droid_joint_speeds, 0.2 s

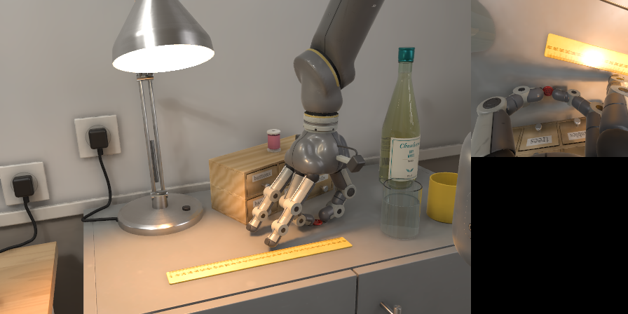R joints 10 57 14 95 -27 36 -96, 627 17 10, -1 5 -100, -18 98 5, 14, tips 0 -22 158, 30 113 167, 0 15 160, -30 115 165. Torso joints 837. Camera -69 375 392, 91 -27 -31, -30 -95 -4

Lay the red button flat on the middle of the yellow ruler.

[0.01, -0.16, 0.03, 0.10, 0.00, 0.08, -0.01, 1.00, 0.000, 0.000, 0.000, 0.000, -0.005, 0.001, 0.000, 0.000, 0.000, 0.000, -0.022, 0.015, 0.000]
